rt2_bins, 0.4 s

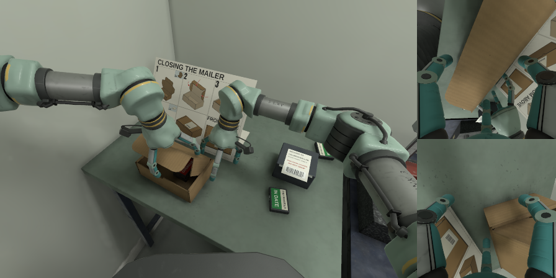R 530 -39 57, -13 18 -97, -25 95 21, 125, tips 0 -71 147, 61 35 147, -61 35 147. L 495 95 147, 21 -13 -97, 87 47 12, 127, tips 0 70 147, 64 -37 147, -62 -36 146. Base. Camera 110 -1 571, 72 -2 -69, -2 -100 0

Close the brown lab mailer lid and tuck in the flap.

0 128 128 128 128 128 128 30 128 128 128 128 128 128 128 128 128 125 130 150 132 134 128 56 128 126 128 122 132 128 134 131 128 128 128 128
